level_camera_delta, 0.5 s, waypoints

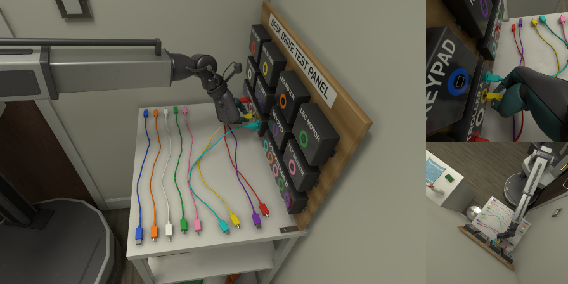R 123 553 657, 62 62 48, 7 56 -82, 0, tips 13 39 121, 16 64 123, 7 33 71, -8 29 65, -17 31 57. Base. Camera 644, 2 72 69, 100 -2 0

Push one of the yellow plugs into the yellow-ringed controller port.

R512498506500500500501t509534480i507460481m500500500r500500499l501500500 B500500500
